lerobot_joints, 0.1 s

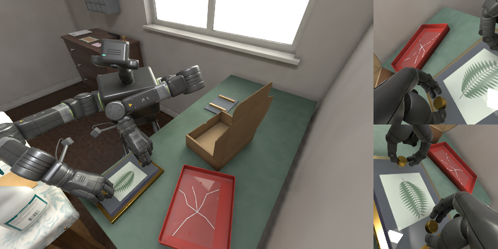R joints 123 53 -91 92 116 -69 -26, 569 -202 32, 0 -1 -100, 43 90 -1, 28, tips 15 25 125, 23 68 125, 6 68 125, -10 41 65, -21 39 59. L joints 139 4 -99 101 87 -96 118, 486 -46 30, 0 0 -100, -91 -42 0, 28, tips 15 -25 124, 24 -68 125, 7 -68 125, -10 -40 66, -21 -39 59. Torso joints 107. Base. Camera 934 -32 605, -67 28 -68, 40 92 -1
{"right_j1.pos": 123.3, "right_j2.pos": 53.3, "right_j3.pos": -90.9, "right_j4.pos": 92.1, "right_j5.pos": 115.9, "right_j6.pos": -68.6, "right_j7.pos": -26.2, "right_grip.pos": 29, "right_thumb_x.pos": 14.9, "right_thumb_y.pos": 25.3, "right_thumb_z.pos": 124.5, "right_index_x.pos": 23.5, "right_index_y.pos": 68.3, "right_index_z.pos": 125.4, "right_middle_x.pos": 6.3, "right_middle_y.pos": 68.0, "right_middle_z.pos": 125.2, "right_ring_x.pos": -9.8, "right_ring_y.pos": 40.7, "right_ring_z.pos": 65.4, "right_little_x.pos": -21.5, "right_little_y.pos": 39.5, "right_little_z.pos": 59.4, "left_j1.pos": 138.9, "left_j2.pos": 3.7, "left_j3.pos": -99.0, "left_j4.pos": 101.1, "left_j5.pos": 87.5, "left_j6.pos": -96.0, "left_j7.pos": 118.3, "left_grip.pos": 29, "left_thumb_x.pos": 14.8, "left_thumb_y.pos": -25.2, "left_thumb_z.pos": 124.2, "left_index_x.pos": 23.6, "left_index_y.pos": -68.4, "left_index_z.pos": 125.3, "left_middle_x.pos": 6.5, "left_middle_y.pos": -68.0, "left_middle_z.pos": 125.2, "left_ring_x.pos": -9.8, "left_ring_y.pos": -40.2, "left_ring_z.pos": 65.9, "left_little_x.pos": -21.1, "left_little_y.pos": -39.4, "left_little_z.pos": 59.5, "t1.pos": 107.4, "forward.pos": 0.0, "left.pos": 0.0, "turn_left.pos": 0.0}

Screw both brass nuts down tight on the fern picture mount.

{"right_j1.pos": 120.0, "right_j2.pos": 49.9, "right_j3.pos": -87.5, "right_j4.pos": 84.8, "right_j5.pos": 122.9, "right_j6.pos": -76.2, "right_j7.pos": -44.4, "right_grip.pos": 29, "right_thumb_x.pos": 15.0, "right_thumb_y.pos": 25.3, "right_thumb_z.pos": 124.5, "right_index_x.pos": 23.5, "right_index_y.pos": 68.4, "right_index_z.pos": 125.4, "right_middle_x.pos": 6.3, "right_middle_y.pos": 68.0, "right_middle_z.pos": 125.2, "right_ring_x.pos": -9.8, "right_ring_y.pos": 40.8, "right_ring_z.pos": 64.7, "right_little_x.pos": -21.0, "right_little_y.pos": 39.6, "right_little_z.pos": 58.8, "left_j1.pos": 139.5, "left_j2.pos": -0.9, "left_j3.pos": -100.5, "left_j4.pos": 94.9, "left_j5.pos": 93.5, "left_j6.pos": -101.8, "left_j7.pos": 129.2, "left_grip.pos": 29, "left_thumb_x.pos": 15.0, "left_thumb_y.pos": -25.1, "left_thumb_z.pos": 124.2, "left_index_x.pos": 23.6, "left_index_y.pos": -68.3, "left_index_z.pos": 125.3, "left_middle_x.pos": 6.5, "left_middle_y.pos": -67.9, "left_middle_z.pos": 125.3, "left_ring_x.pos": -9.8, "left_ring_y.pos": -40.2, "left_ring_z.pos": 66.1, "left_little_x.pos": -21.5, "left_little_y.pos": -39.6, "left_little_z.pos": 59.4, "t1.pos": 108.2, "forward.pos": 0.0, "left.pos": -0.1, "turn_left.pos": 0.0}
